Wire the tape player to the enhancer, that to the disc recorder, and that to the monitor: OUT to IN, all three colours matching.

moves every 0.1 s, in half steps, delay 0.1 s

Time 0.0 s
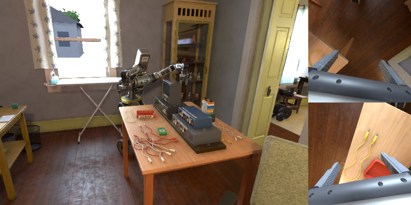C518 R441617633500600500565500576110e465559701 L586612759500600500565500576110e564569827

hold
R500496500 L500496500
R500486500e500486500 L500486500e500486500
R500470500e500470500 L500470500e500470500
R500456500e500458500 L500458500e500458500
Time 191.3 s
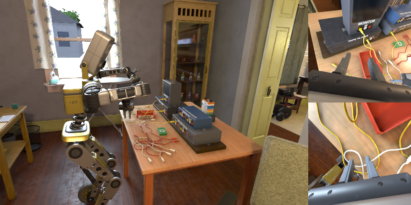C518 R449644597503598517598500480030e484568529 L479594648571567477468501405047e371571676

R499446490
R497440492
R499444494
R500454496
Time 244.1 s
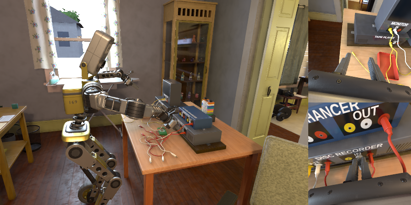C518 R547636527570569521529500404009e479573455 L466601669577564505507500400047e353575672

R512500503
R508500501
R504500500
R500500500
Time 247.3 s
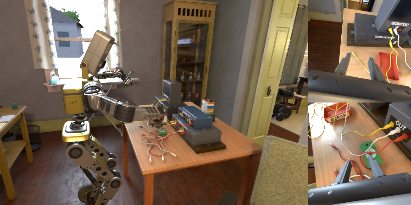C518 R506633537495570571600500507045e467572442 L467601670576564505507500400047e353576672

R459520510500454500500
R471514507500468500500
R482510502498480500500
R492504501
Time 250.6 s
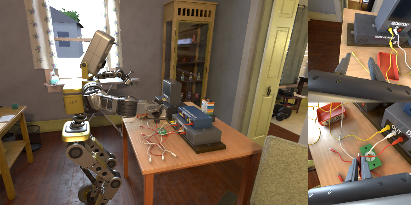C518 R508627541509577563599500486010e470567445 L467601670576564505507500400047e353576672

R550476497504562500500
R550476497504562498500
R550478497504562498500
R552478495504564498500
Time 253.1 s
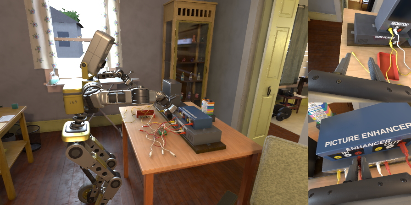C518 R548618542567571520529500404010e484560466 L466601670576564505507500400047e353576672

R515498505
R514496503
R517496504
R519496504
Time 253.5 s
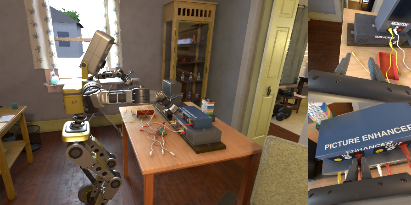C518 R549618543567571520529500404010e484561468 L466601670577564505507500400047e353576672

R520496504
hold
R519496504
R514496503
R510496501
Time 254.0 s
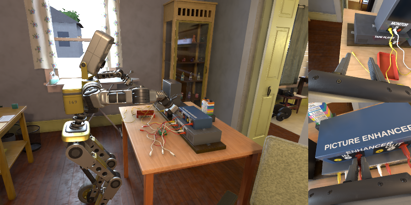C518 R549618543567572520529500404010e484561468 L466601669577564505507500400047e353576672

R506496501
R504496502
hold
hold
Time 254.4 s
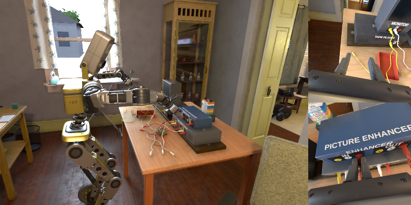C518 R549618543567571520529500404010e484561468 L467601670576564505507500400047e353576672

hold
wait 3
R506496501
R510496501
R512496503
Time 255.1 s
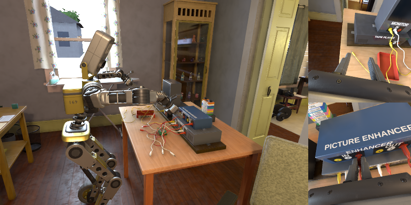C518 R549618543567571520529500404010e484561468 L466601670576564505507500400047e353576672

R517496504
R520496504
R525496506
R525496506
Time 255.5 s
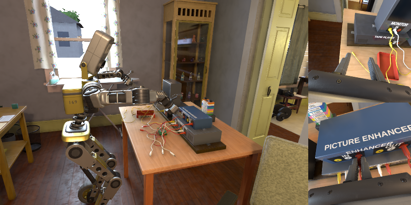C518 R550618543567572520529500404010e484561468 L466601669577564505507500400047e353576672

R523496506
hold
R520496504
R517496504
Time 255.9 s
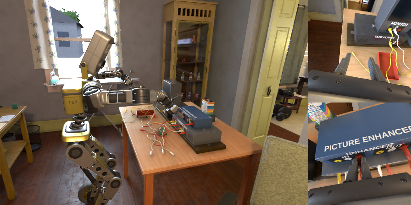C518 R550618543566572520529500404010e485561469 L466601669577564505507500400047e353576672

R512496503e500496502
R508496501e498492498
R504496500
R500496500
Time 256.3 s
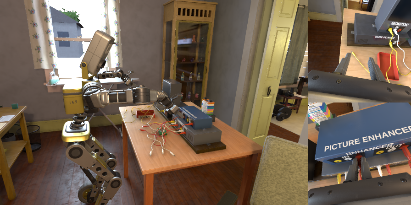C518 R550618543567571520529500404010e485560468 L466601670577564505507500400047e353576672

R498496500
hold
hold
hold
R498498500
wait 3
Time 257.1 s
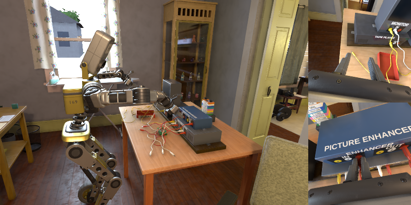C518 R550618543568571520529500404010e484560468 L467601670576564505507500400047e353576672

R498498500500500500510
hold
hold
R500502498
hold
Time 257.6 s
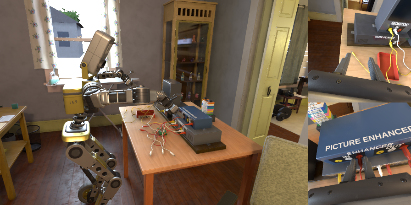C518 R550618543568570520529500404020e484560468 L467601670576564505507500400047e353576672

hold
hold
R487486495
R471470491500498500503
R451462493500486500500
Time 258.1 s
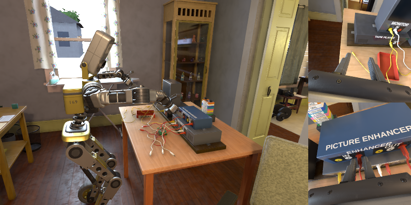C518 R548616542568570521529500404021e484560467 L467601670576564505507500400047e353576672

R436464498500470500503
R432478507500454500500
R433492515500442500504e465500449
R436500518500438500500
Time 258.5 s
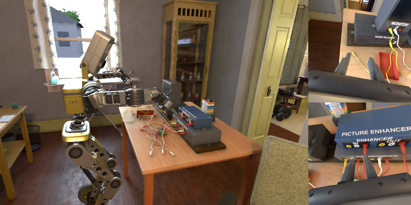C518 R535610542561570537552500414030e478558457 L466601670576564505507500400047e353576672

R434500519500436500504
R433502517500436500500
R433502515500436500504
R433504515498436500500
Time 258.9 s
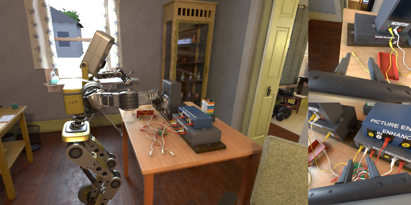C518 R519610546534570562588500452038e471561447 L467601670576564505507500400047e353576672

R431504515500436500504
R431506513500434500500
R431510511500434500503
R431518509500434500500
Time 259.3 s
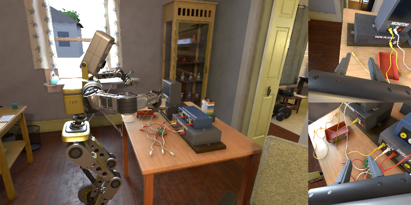C518 R505612549502571571600500497045e471565446 L467601670576564505507500400047e353576672

R431532509500436500500e520514520
R432552507500438500500
R434572505500438498500
R440584504500444500500
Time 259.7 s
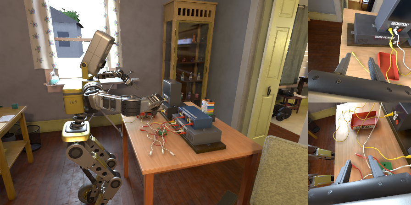C518 R492620550474571566593500536045e474568449 L467601670576564505507500400047e353576672

R450584503500452500500
R464566500500464500500
R476544500500476500500
R488522499500488498500
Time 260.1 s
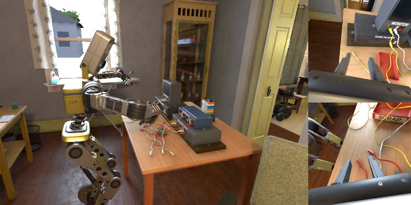C518 R482635550455570555577500564045e479575456 L467601670576564505507500400047e353576672

hold
hold
hold
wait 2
R498514500500500500484
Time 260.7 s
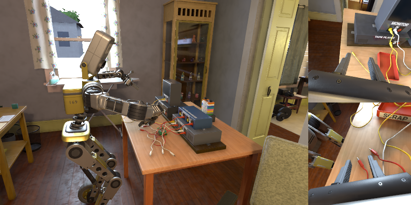C518 R481637551454571553575499566045e480576458 L467601670576564505507500400047e353576672

R496530502498500502500
R494538503498498502500e507506511
R496536502e507508513
R498530500
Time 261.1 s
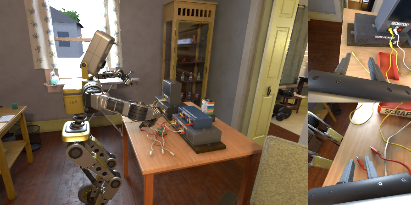C518 R480643551452571552574501567029e481578460 L467601670576564505507500400047e353576672

R498524500
R500512500
hold
hold
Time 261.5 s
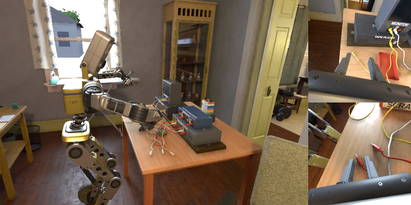C518 R480647551452571552574501567029e482580460 L467601670576564505507500400047e353576672

R500500500500500498471
hold
hold
hold
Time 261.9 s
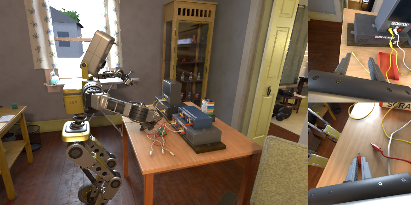C518 R480647551453571552574500567010e481580460 L467601670576564505507500400047e353576672

hold
hold
R500480500500500502506
R500460502500502500500
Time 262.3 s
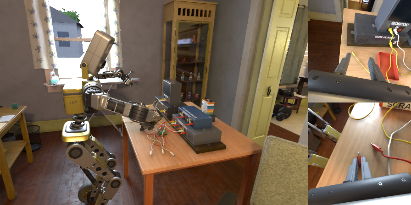C518 R480646551453571552574500567010e481579460 L467601670576564505507500400047e353576672

R501436508500510500500
R502418518500520500500
R503408532500534500500
R508410543498546500500e491444487
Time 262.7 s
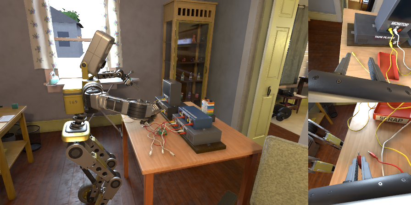C518 R480632554459571557581500559010e480575457 L467601670576564505507500400047e353576672

R515430551498556500500
R524452556498560500500
R525474554498556500500
R525484548498552500500e511426547
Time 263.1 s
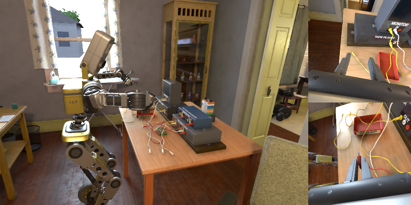C518 R484619565485572567598500522010e479563458 L467601670576564505507500400047e353576672

R524490542500550500500e506414558
R524494538500546500500e506434558
R522498536498542502500e513478547
R526500538498544502500e522512544
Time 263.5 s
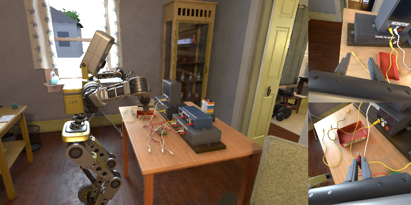C518 R489617573508573568599500488010e481548469 L466601670576564505507500400047e353576672

R533500545498554500500
R537498551500562500500
R538498555500564500500
R539500552500564500500e515506607
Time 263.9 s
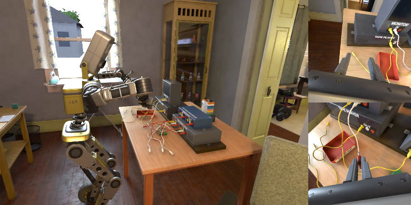C518 R496617583533574559587500451010e487551481 L467601670576564505507500400047e353576672

R539502552500564500500e505500614
R541506552500564502500e499508613
R547514552498564502500e491516615
R551526547498558502500e487526608
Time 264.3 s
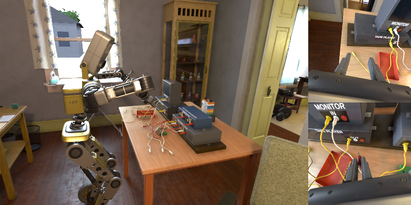C518 R504618595555575537556500417010e488553505 L466601670576564505507500400047e353576672

R546546538500542500500e488540584
R541564526500524500500e493548553
R536568515e497546532
R531558509
